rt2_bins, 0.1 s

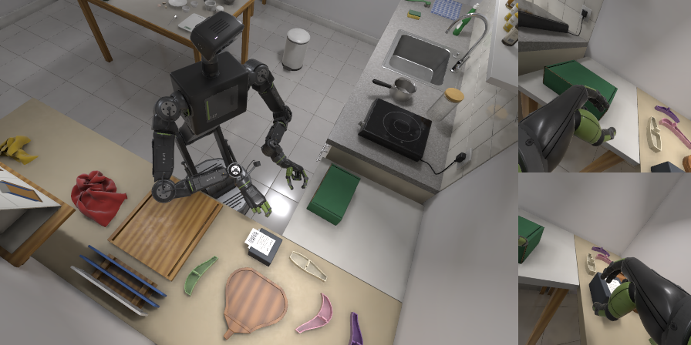R 519 -62 127, 46 11 -88, 89 -2 46, 48, tips 14 15 124, 24 78 125, 6 78 125, -10 40 66, -21 39 60. L 522 135 143, 80 -40 -44, -45 -89 -1, 40, tips 15 -20 124, 24 -74 125, 7 -75 125, -10 -40 66, -22 -39 59. Base. Camera 813 -435 1240, -36 37 -86, 60 80 9

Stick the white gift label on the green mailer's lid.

0 128 127 128 128 128 128 127 128 128 128 128 128 128 128 128 128 128 128 128 128 128 128 128 127 128 128 128 128 150 128 128 128 128 128 128 128 128 128 128 128 128 128 128 128 118 118 117
